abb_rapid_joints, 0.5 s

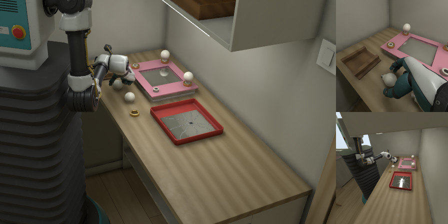R joints -19 7 112 7 -49 50, 381 -229 44, 25 49 -84, 82 -57 -9, 59, tips 15 10 125, 24 84 126, 6 84 125, -10 40 66, -22 39 59. Torso joints 431. Base. Camera -1297 -668 1033, 83 10 -55, 15 -99 6
MoveAbsJ [-18.7,6.8,112.1,7.3,-49.2,49.8], vmax, fine, tool0;
g_MoveTo 59.4;
Set_thumb [14.9,9.6,124.7];
Set_index [23.9,83.9,125.6];
Set_middle [6.4,84.0,125.4];
Set_ring [-9.7,40.0,66.2];
Set_little [-21.6,38.7,59.4];
Set_torso [430.8];
Set_base [0.0,0.0,0.0];

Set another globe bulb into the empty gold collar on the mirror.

MoveAbsJ [-18.3,6.2,108.6,7.2,-46.1,49.1], vmax, fine, tool0;
g_MoveTo 58.1;
Set_thumb [15.0,11.9,124.7];
Set_index [23.9,81.0,125.6];
Set_middle [6.4,81.1,125.5];
Set_ring [-9.8,40.1,65.9];
Set_little [-21.4,38.7,59.5];
Set_base [0.1,0.1,0.0];
